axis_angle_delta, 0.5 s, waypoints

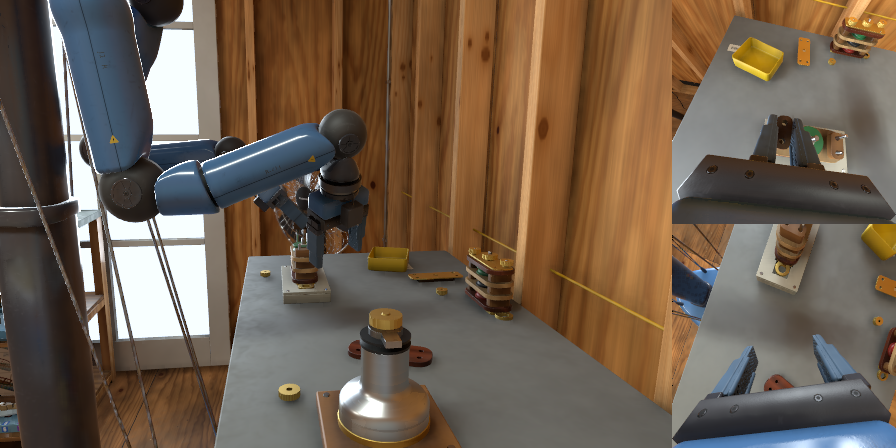R 428 -128 1007, 1 39 -92, 86 46 20, 78. L 388 168 1005, 71 0 -71, -1 -100 0, 21. Base. Camera 312 -972 1227, 13 97 -20, 99 -14 0

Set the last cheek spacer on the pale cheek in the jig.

right position: 0.0 0.0 0.0; rotation: 0.66 0.75 -0.05 0.5
left position: 0.0 0.0 -2.4; gripper: 1.1
base: 0.0 0.0 0.0
